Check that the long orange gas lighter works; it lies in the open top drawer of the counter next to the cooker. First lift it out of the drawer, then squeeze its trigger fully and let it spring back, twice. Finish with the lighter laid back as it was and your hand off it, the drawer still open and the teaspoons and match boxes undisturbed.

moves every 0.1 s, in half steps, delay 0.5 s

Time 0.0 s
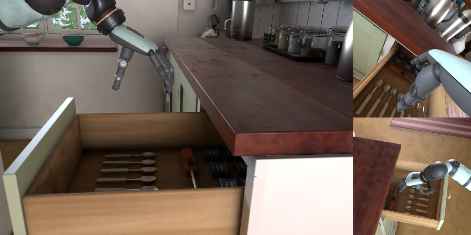C519 R482540418500600500599500510096t515488623i526605624m505606625r484606622l460602603e382512414

hold
R502506498502500496500t500503501i500497501m500496500r500496500l501497501
R505514491505498487500t500507501i499493501m500493500r501493500l501495503
R507526485508498479500t500510501i499490501m500490500r501491500l501493503
R514534479509498473500t500510500i499490500m500490500r501490500l501495503
R516542478511498469500t500510500i499491500m500490500r501490500l501495502
R520546478511498467500t500502500i500501500m500499500r501494500l501495502
R522552480509500471500t500515500i500493500m500495500r500495500l501493502
R531560483508500477500t500503500i500499500m500498500r500499500
R539570488505500489500t500502500i500498500m500495500r500498500
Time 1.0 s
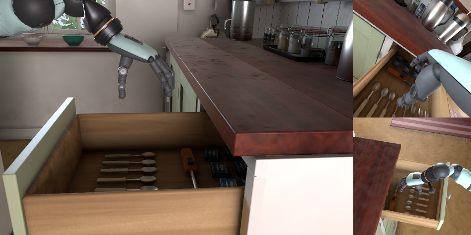C519 R484544417510599505599489511085t515497624i525596626m505597625r485597622l462595606e376512416

R550576493502500504500t500504500i500498500m500498500
R552574499499500512500t501521498i499489500m500495500
R546566502497500512500t500498500i500501500m500499500
R534554503499500508500t500492500i500501500
R524538502499500506500i500503499m500501500r500499500
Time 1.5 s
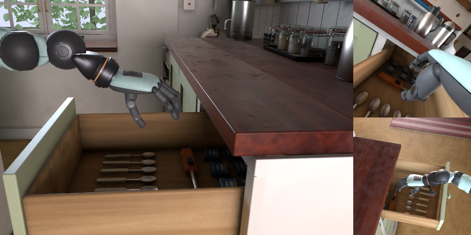C519 R491558412534593514593465510065t515509625i524588626m505589625r486588622l464587609e371511418

R514522501t500495500i500500499
R506508501
Ri500501500
hold
Ri500499500l500499500
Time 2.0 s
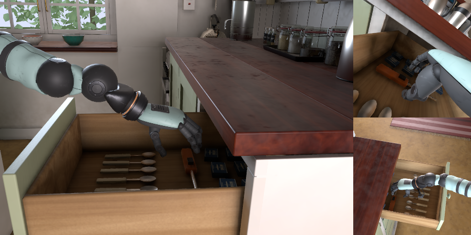C519 R503576412526596514596473511061t515510625i524586626m505586625r486587622l464587609e387511412

R503502506500500502500t500503500i500495500m500496500r500496500l501495500
R509504515500500504500t500504500i499495500m500495500r500495500l501494500
R517508527501500506500t500504500i499495500m500495500r500495500l501495500
R524510536499500508500t500504500i500495500m500495500r500495500l501495500
R524516538499500510500t500504500i500495500m500495500r500495500l501495500
R521518534499498508500t500504500i500495500m500495500r500495500l501495500
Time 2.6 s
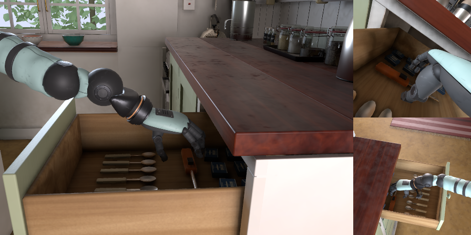C519 R504578412525596513596474511064t515507625i524586625m505586625r486586622l464586609e390511412

R514522523499498506500t500504500i500495500m500495500r500495500l501495500
R507524513t500504500i500495500m500495500r500495500l501495500
R503522506t500505500i500495500m500495500r500495500l501495500
R500520502t500505500i500496500m500495500r500495500l501495500
R500514500t500505500i500496500m500495500r500495500l501495500
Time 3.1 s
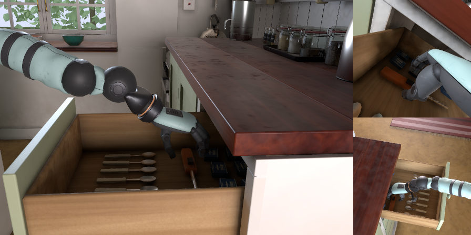C519 R509581419518597513597480511050t515513625i523578625m505578625r486579622l466577609e396510412

Rt500505500i500496500m500495500r500495500l501495500
Rt500506500i500496500m500495500r500495500l501495500
Rt500506500i500496500m500495500r500495500l501495500
Rt500501500i500495500m500495500r500495500l501495500
Rt500506498i500498499m500499499r500496500l500498500
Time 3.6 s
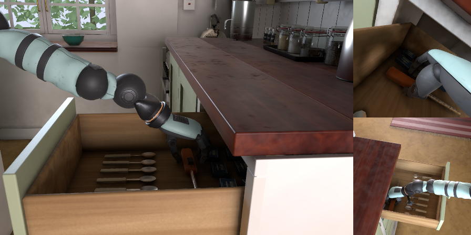C519 R510587423515598513598483512036t515520625i523570625m505570625r487571622l467569609e401509412

Rt501515496i500496498m500498498r500498499
Rt501522494i499493498m500497498r500497499
Rm500495498
Ri499490497r500497499
hold
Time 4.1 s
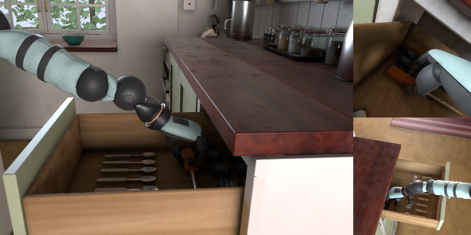C519 R511587423516598512598483512026t515524625i522565626m505564626r488563622l469561609e401509412

R496486498
R488468497500500498500
R478444496502500496500
R473422495502500496500
R471408493501500492500
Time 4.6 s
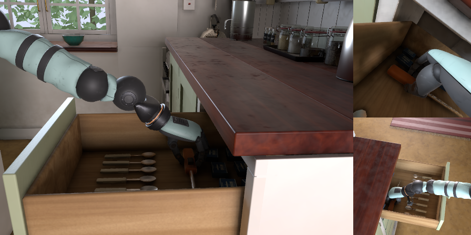C519 R510588423516598512598483512024t516526624i522565625m505564625r488563622l469561609e401509412

R471402495501500488500
R470402497501500488500
R474400496501500490500
R476400496503500490500
R476400496503500490500
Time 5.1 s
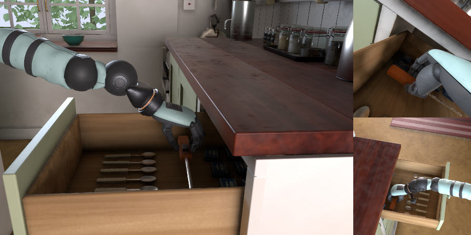C519 R506576422518598513597481512024t515526624i522565625m505564625r488563622l469561609e392511413

R476402498501500490500
R480400498501500488500
R504410500
R541424504
R577448507501498506500
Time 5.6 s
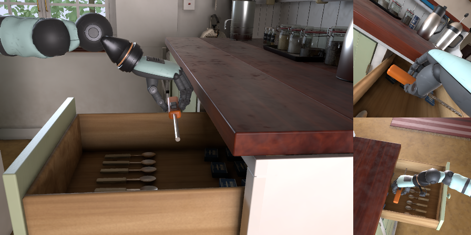C519 R499548421529595514595470511024t515526624i522565625m505564625r488563622l469561609e379512415

R595478507499498512500
R601504508498500516500
R595524509498500518500
R571536507500500516500
R545546504499500514500
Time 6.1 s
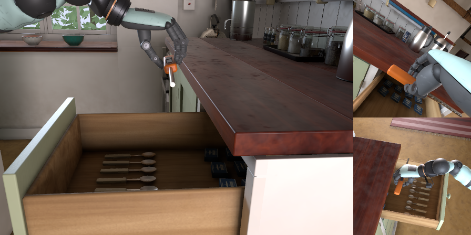C519 R499523421536592514592463511023t515526624i522565625m505564625r488563622l469561609e382512414

R520546502497500510500
R508534499499500506500
R500520500498500504500
R500508500
hold
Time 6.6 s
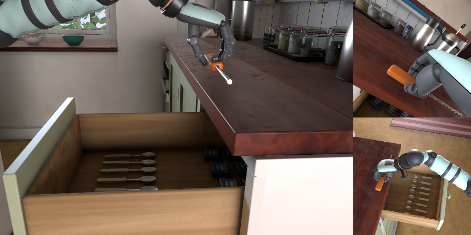C519 R523525423522597514596476512023t515526624i522565625m505564625r488563622l469561609e410507409

hold
Rt501513497i500494499m500496499r500498499
R498500500t500504500i500498500m500499500r500499500
R500498500t500499500i500501500m500501500r500501500
R500496500502502498500l500501500
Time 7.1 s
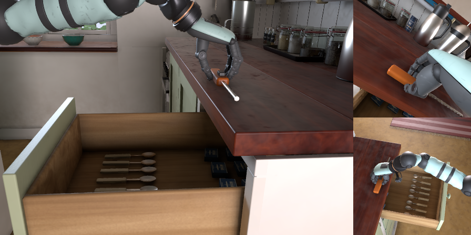C519 R526533423516598512598483512024t515526624i522565625m505564625r488563622l469561609e413505410

R498486498501502492500m500501500r500501500l500502500
R494476497500500484500t500500499i500501500m500501500r500501500
R491478493498502474500t500497500i500503500m500503500r500503500l499504500
R489484487495506468500t500496500i500505500m500506500r499507500l499507500
R487490487489508469500r499507500l498509500
R491494485485510469500t500499500
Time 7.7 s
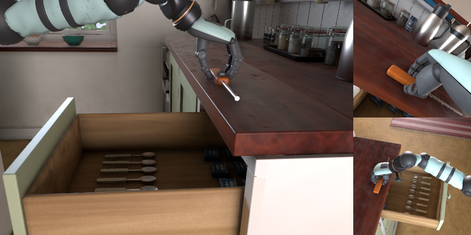C519 R526532423516598513598482512027t515524625i522566625m505565625r488564622l469561609e413506410

R491500485487512471500l499504500
R489504485488510475500
R491502487490508481500
R495502492495506486500
R498502496497502492500
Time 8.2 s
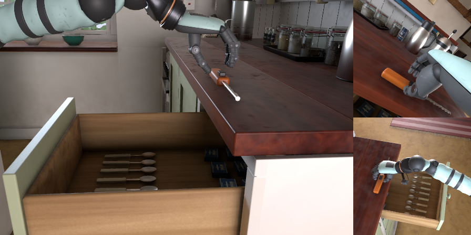C519 R524527420538592508592461510035t515521624i523571625m505571625r487571622l467569609e400509412

hold
hold
hold
R500504502500504500500t500504500i500497500m500496500r500496500l501497500
R500506504498508500500t500505500i500496500m500495500r501494500l501495500
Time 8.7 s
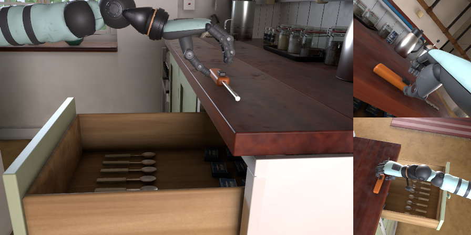C519 R523527417557582496582444507036t515521624i523572625m505572625r487572622l467573609e389511414

R500510504t500505500i500496500m500495500
R500512500t500504500i500495500m500495500r501494500l501495500
R500514498t499504500i500496500m500495500r501494500l501495500
R500514500t499504500i500495500m500495500r501494500l501495500
R500516500t500504500i500495500m500494500r501494500l501495500
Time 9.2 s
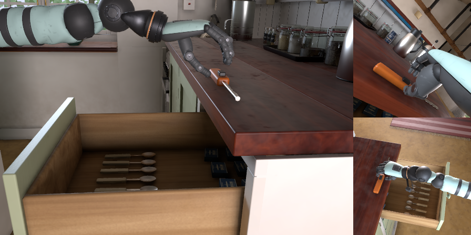C519 R522527417558582494582443506032t515523624i523570625m505570625r487570622l467571609e389511414

R500518500t500504500i500495500m500500499r501494500l501495500
R498516500t500504500i500495500m500501499r501494499l501495500
Rt500505500i500500499m500501500r501494499l501495500
Rt500501499i500497499r500500499l500498500
Rt501504498i500494498m500498499r500502500
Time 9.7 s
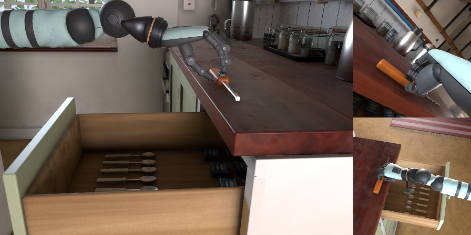C519 R523530417558581493582443505018t515530624i522563625m505562626r488561622l469563609e388511415

Rt501506498m500498500
Rt501505499
Rm500498500
hold
R498508500t500503499i500496499
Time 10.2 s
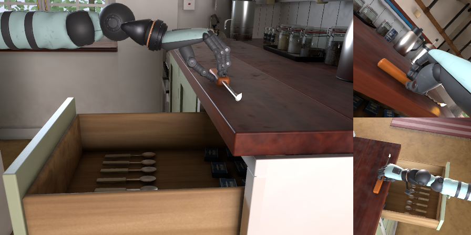C519 R523531417558581493581442505014t515534624i522562626m505564625r489554621l470557609e388511415

R498494500t500501500i500499500m500499500
R498478500t500499500i500501500m500501500
R500480500r500501500l500501500
Rt500496500i500502500m500503500r500503500l499503500
Rt500493500i500505500m500505500r499510500l499506500
Rm500503500r499510500l499507500
Rl498507500
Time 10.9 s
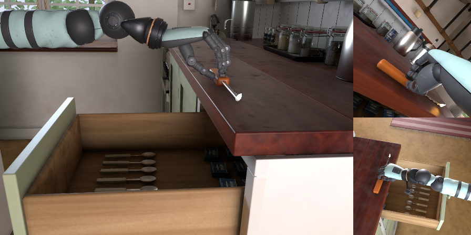C519 R522530417558581493582443505013t515535624i522562626m505563625r488555621l470557609e388511415

R500502500t500502501i500497500m500499501r500497500l501497500
R500510500t500505501i500495500m500496501r500496500
R500520500i499495500m500495500r500496500l501494500
R500522500t500506500i499494500m500494500r500496500l501494500
R500518500t500506500i500499500m500494500r500496500l501494500
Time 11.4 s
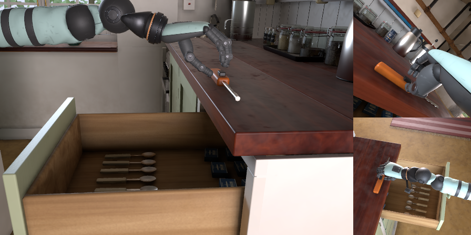C519 R522528417557582493582443505024t515528624i522567625m505568625r488565621l468564609e389511415

R498516500t500502499i500498499m500498499r500495500
Rt501504498i500496499m500497498l500501500
Rt501506498i499493498m500496497
Ri499494499m500495498
R498510500500500502500
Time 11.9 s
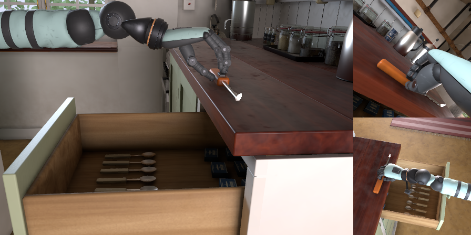C519 R523531417558581493582442505014t515534625i522561626m505563626r488560621l470557610e388511415

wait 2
R500490502t500502499i500497499m500497499
R500474504500500504500t500500499i500500499m500501500
R505474508505498514500t500499500i500501500r500501500l500501500
R509480509508494523500t500496500i500503500m500503500r500503500l499503500
R513488509509492527500t500493501i500505501m500504500r499509500l499506500
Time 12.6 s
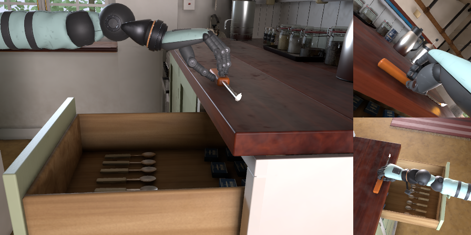C519 R523531417558581493581442505013t515535624i522562626m505564626r488556621l470557610e388511415

R511492511511492529500t500491501i501507500m500506500r499510500l498510500
R511494513511492531500t500489501i501508500m500508500r499511500l498509500
R513494513511494529500t500489500i501509499m500510499r499512500l497512500
R511496511510494525500t500489500i501510500m500510499r499512500l498512500
R507498509508494521500t500490500i501510500m500509500r499511500l498511500
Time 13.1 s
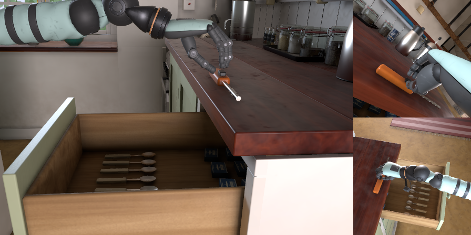C519 R523527418550586497586450505015t515534624i522563626m505565626r488557621l470558610e393511415

R507498507506496518500m500505500l498507500
R505498506505498514500i500503500m500501500
hold
hold
hold
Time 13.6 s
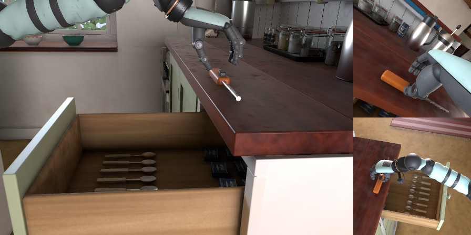C519 R525526422526596508596474507043t515519625i523576625m505578625r487576621l466575610e408507412

hold
R502510500500498500500t500502500i500498500m500498500r500498500
R500520500t500505500i500495500m500495500r500495500l501497500
R500524500t500505500m500495500
R500524500t500505500i500495500m500495500r500495500
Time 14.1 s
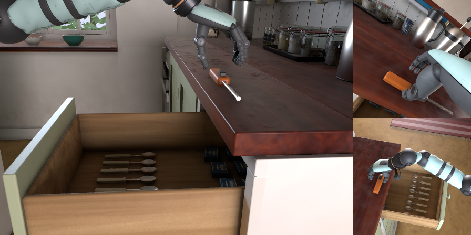C519 R526525423516598512598483508055t515512625i524582626m505582625r486582621l465582610e415505410

R500520502t500505500i500495500m500495500r500495500l501497500
R500516500i500495500m500495500r500495500
R500510500t500505500i499495500m500495500r500495500
Rt500505500i499495500m500495500r500495500l500498500
Rt500505500i499494500m500495500r500495500l500498500
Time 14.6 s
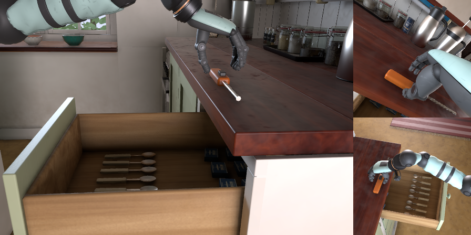C519 R526529423516598512598483509047t515516625i523578626m505578625r486578621l465580610e414505410

Rt500506500i499494500m500495500r500495500l501497500
Rt500506500i499494500m500495500r500495500
Rt500501500i500499500m500494500r500495500l501497500
Rt501507498i500496499m500499499r501494500l501495499
Rt501515496i499493498m500498499r500499500l502493499
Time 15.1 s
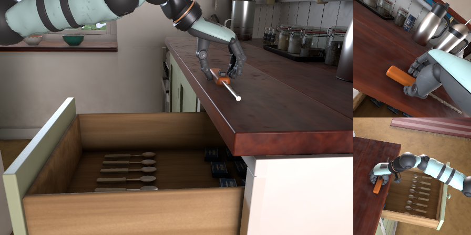C519 R526532423516598512598483509032t515523625i523570626m505570625r487570621l466576610e413506411

Rt502522493i499490497m500497498r500498499l502491500
Ri499489497m500496498r500497499l502492500
Rt502521494i499488497m500494498r500497499l501494500
Ri499488496
R500496500500500498500
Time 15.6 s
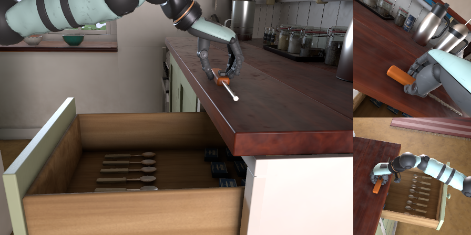C519 R526532423516598512598483509026t515525625i522566626m505564626r488563622l467571610e413506411

R496478500499500494500m500495498
R486460499501498490500
R459450496503498486500
R431452491502498482500
R407470491502498482500
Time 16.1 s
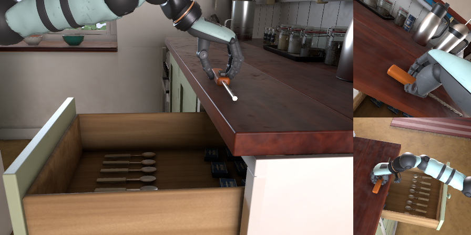C519 R526532423516598512598483509023t515527625i522566626m505565625r488564622l469560609e413506411

R399490490502498484500
R401514491503496486500
R413538492501496490500
R453568494500498498500
R494590499499500508500
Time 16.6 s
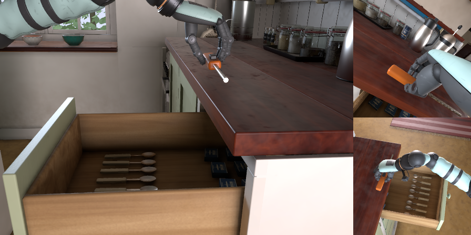C519 R518522423527595513595472510023t515527625i522565625m505565625r488564622l469560609e404509410

R518598502499500512500
R524600502499500512500
R526600502497500512500
R528600501497500512500
R528598503497500512500
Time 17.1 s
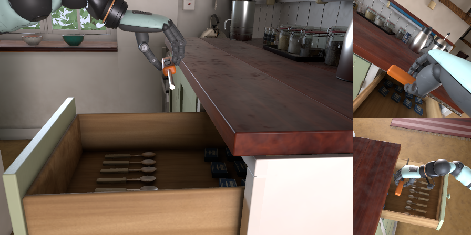C519 R495529420537592515592462512023t515527625i522565625m505565625r488564622l469560609e376512416

R528598503497500512500
R528594503499500510500
R527588505499502506500
R522576504498502504500
R521560506500500504500
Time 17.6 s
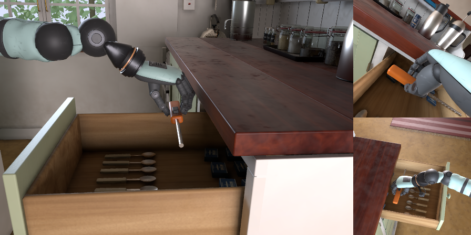C519 R501556421526596514595473513023t515527625i522565625m505565625r488564622l469560609e382512414

R516540502
R510524501
R502514502
R500504500498500500500
R498504500
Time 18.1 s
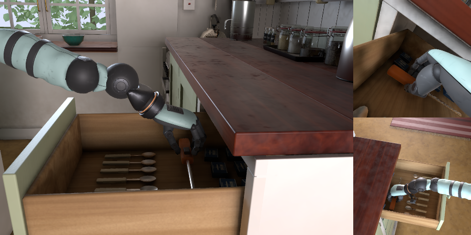C519 R508582422517598513597481513023t515527625i522565625m505565625r488564622l469560609e396510412

hold
Rt500516496i499492498m500497499
Rt500505499i500497500m500499500r500499500
R498502500t500499500i500501500m500501500r500501500
R498500500l500501500
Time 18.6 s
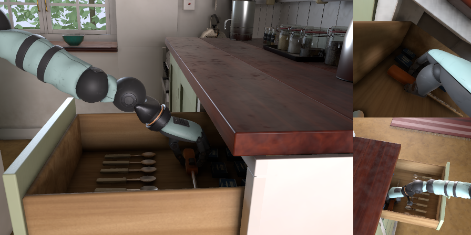C519 R511588422516598512598482513023t515527625i522565625m505565625r488564622l469560609e402509412

R498496500t500499500m500501500r500501500l500502500
R496476500i500501500m500501500r500501500
R490452499t500498500i500503500m500503500r500503500l499503500
R476432496502500496500t500495500i501506500m500506500r499508500l498508500
R459422494503500490500t500492500i501508500m500509500r499510500l498511501
R447418493503500488500t500494500l498511500
R443418491501500488500t500497500l498507500
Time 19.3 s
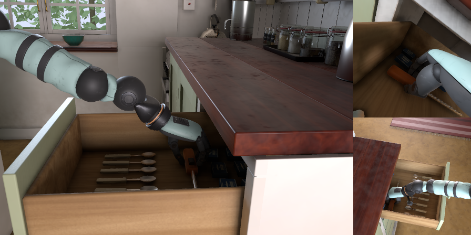C519 R511587422516598512598482513028t515524625i522567626m505566625r488565622l469561609e401509412

R443418491501500486500
R441420492503500488500
R441420492503500488500
R445422491503500488500
R449428493501500490500
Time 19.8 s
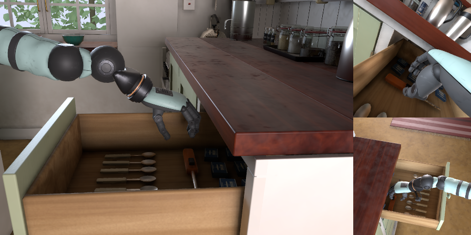C519 R501567421524596513596475512044t515517625i523576626m505576625r487576622l466574610e386511414

R457438494501498492500
R467454495501498494500
R478470496502500496500
R488484499
hold
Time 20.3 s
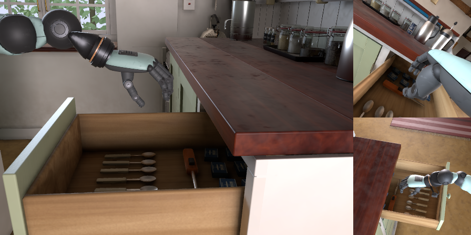C519 R486545419535593515592463511045t515517625i523576626m505576625r487576622l466576610e367511419

hold
hold
hold
hold
hold
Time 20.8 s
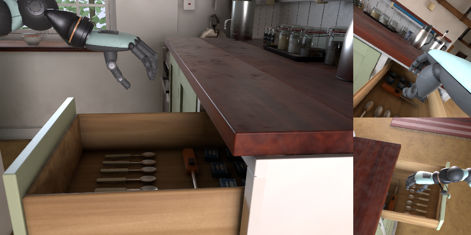C519 R479535418539591515591459512045t515517625i523576626m505576625r487576622l466576610e361509424

hold
hold
hold
hold
hold
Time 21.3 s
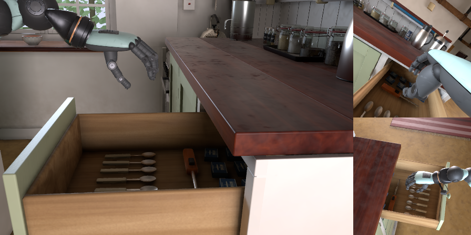C519 R480535418539591515591459512045t515517625i523576626m505576625r487576622l466576610e361509424

hold
hold
hold
hold
hold
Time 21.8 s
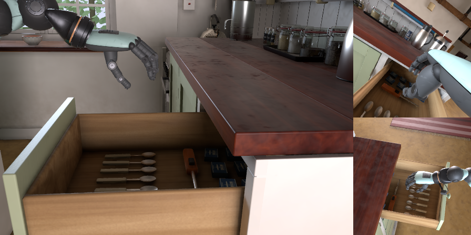C519 R480535418539591515591459512045t515517625i523576626m505576625r487576622l466576610e361509424

done
